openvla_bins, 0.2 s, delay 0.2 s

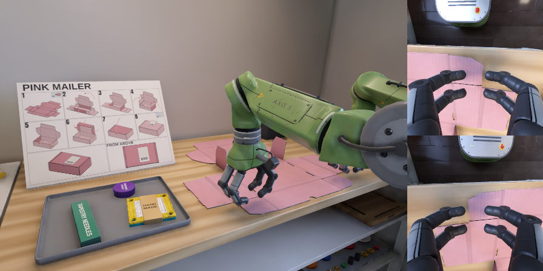R 432 108 790, -15 96 24, -87 -1 -49, 30, tips 18 -23 131, 18 23 130, -18 23 130, -18 -23 130. L 108 149 623, 8 93 35, -88 23 -42, 30, tips 18 23 130, 18 -23 130, -18 -23 130, -18 23 131. Base. Camera 353, 3 -96 -29

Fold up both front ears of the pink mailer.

128 132 130 128 128 128 61 128 128 128 128 128 128 128 128 128 128 128 128 128 132 130 128 128 128 61 128 128 128 128 128 128 128 128 128 128 128 128 128 128 128
